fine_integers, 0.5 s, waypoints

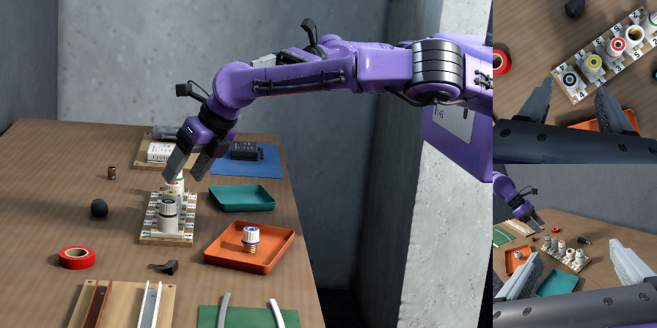R 474 -234 1065, 82 55 -16, 57 -81 13, 94. L 700 123 938, 36 -31 -88, -80 -59 -12, 60. Camera 863 1572 1412, -18 -94 -29, -98 17 7
47374,-23414,106453,-20555,-7683,-18161,9400,70038,12346,93839,26101,-13630,7237,6016

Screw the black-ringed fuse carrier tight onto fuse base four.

47383,-23485,106440,-20566,-7680,-18162,9400,65879,13356,97218,28388,-10165,10267,6766
